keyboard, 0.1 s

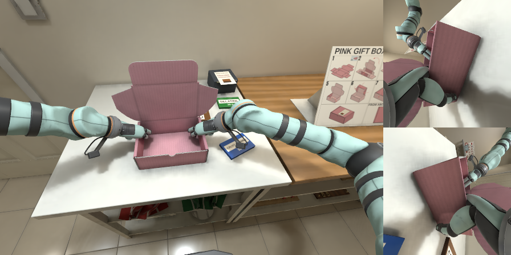R 40 442 371, -12 87 48, -99 -6 -12, 23, tips 13 22 104, 18 57 105, 4 57 105. L -166 441 353, 2 87 50, -100 6 -6, 5, tips 13 -28 104, 18 -45 105, 4 -45 104. Base. Head -8 38. Camera 1324, 2 74 67, 100 -2 0

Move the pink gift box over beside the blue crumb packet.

R> r14 q1 z7 L> x5
